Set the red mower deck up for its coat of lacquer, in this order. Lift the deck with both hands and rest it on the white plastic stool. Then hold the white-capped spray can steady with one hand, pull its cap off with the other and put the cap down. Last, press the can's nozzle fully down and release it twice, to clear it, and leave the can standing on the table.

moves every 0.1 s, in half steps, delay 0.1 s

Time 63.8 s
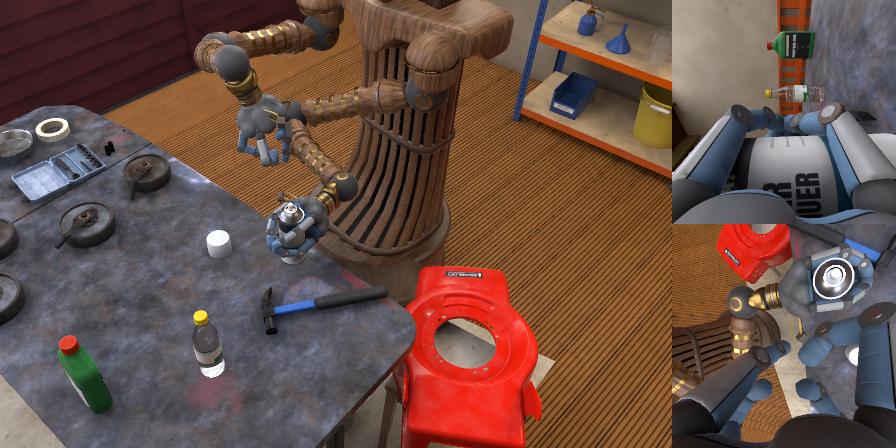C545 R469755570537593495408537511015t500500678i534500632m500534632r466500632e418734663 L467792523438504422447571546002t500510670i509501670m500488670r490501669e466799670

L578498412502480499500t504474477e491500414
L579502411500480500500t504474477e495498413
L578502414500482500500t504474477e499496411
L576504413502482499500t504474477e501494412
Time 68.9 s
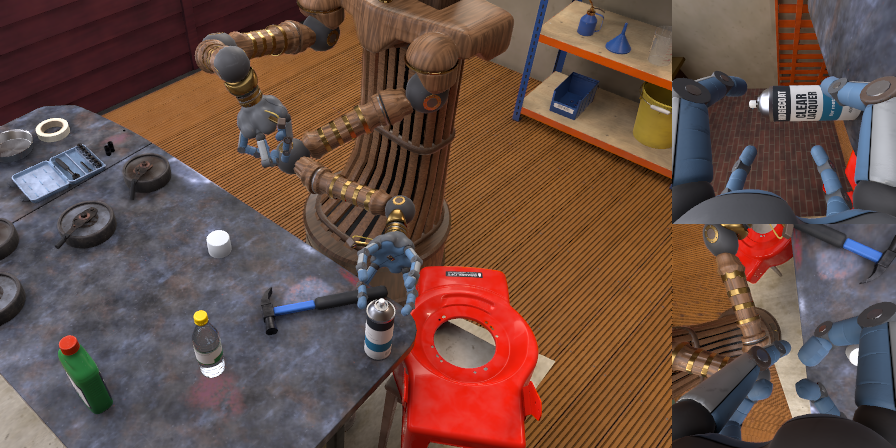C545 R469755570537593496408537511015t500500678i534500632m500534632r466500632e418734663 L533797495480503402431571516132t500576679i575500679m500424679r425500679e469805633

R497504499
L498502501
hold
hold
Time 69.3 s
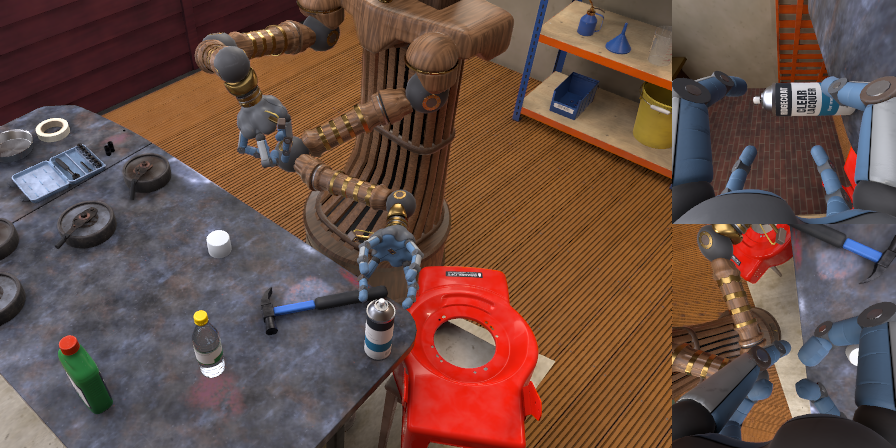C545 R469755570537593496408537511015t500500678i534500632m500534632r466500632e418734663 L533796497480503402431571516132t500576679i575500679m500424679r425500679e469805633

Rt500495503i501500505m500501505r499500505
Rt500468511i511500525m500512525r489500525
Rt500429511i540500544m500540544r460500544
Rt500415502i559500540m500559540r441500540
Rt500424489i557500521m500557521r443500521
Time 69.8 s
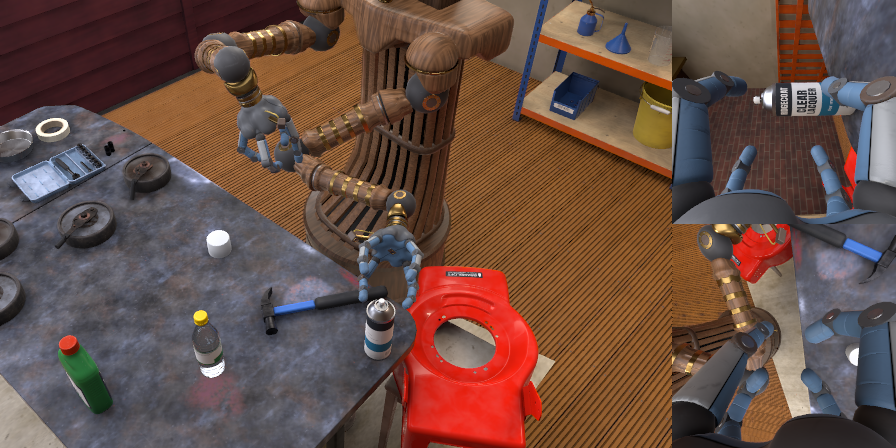C545 R469755570537593496408537511116t500434691i570500676m500570676r430500676e418734663 L533796497480503402431571516132t500576679i575500679m500424679r425500679e469805633

hold
Ri519500498m500519498r480500498
hold
Ri506500499
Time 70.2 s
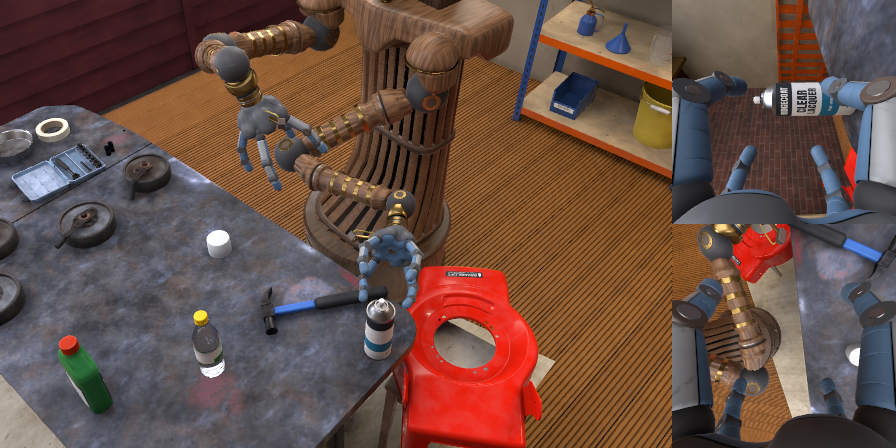C545 R469755570537593496408537511195t500391679i607500679m500607679r392500679e418734663 L533796497480503402431571516132t500576679i575500679m500424679r425500679e469805633

hold
Rm500501500
hold
hold
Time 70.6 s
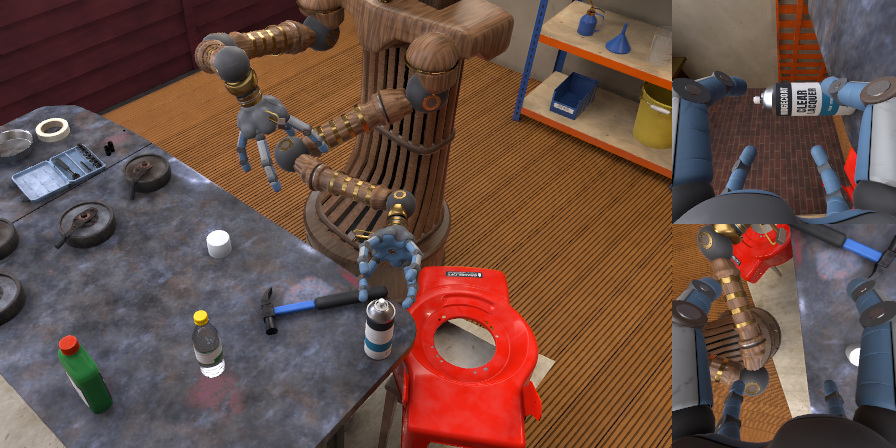C545 R469755570537593496408537511195t500390679i610500679m500610679r390500679e418734663 L533796497480503402431571516132t500576679i575500679m500424679r425500679e469805633

hold
hold
hold
hold
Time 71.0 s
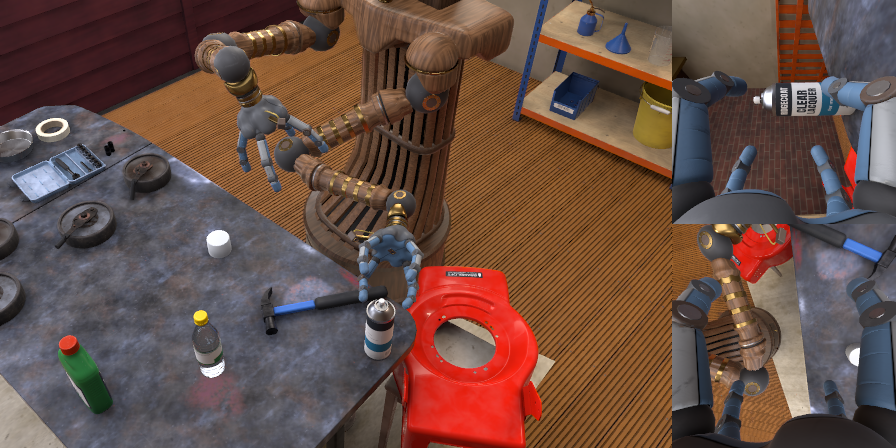C545 R469755570537593496408537511195t500390679i610500679m500610679r390500679e418734663 L533796497480503402431571516132t500576679i575500679m500424679r425500679e469805633

hold
hold
hold
hold
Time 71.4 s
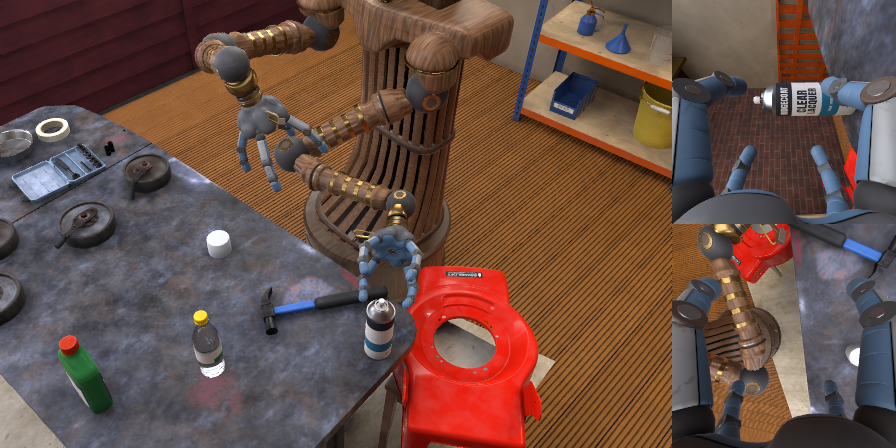C545 R469755570537593496408537511195t500390679i610500679m500610679r390500679e418734663 L533796497480503402431571516132t500576679i575500679m500424679r425500679e469805633

done
